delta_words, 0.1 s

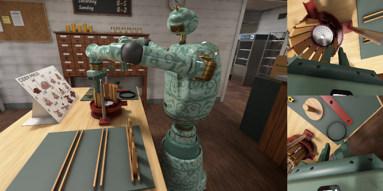R -148 212 1130, 0 100 -1, 49 1 87, 34. L -256 266 772, 0 100 -1, -35 -1 -94, 22. Base. Camera 442, 1 36 93, 100 -2 0

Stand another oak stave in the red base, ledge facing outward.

R right 0 L right 2 up 24 B500500500
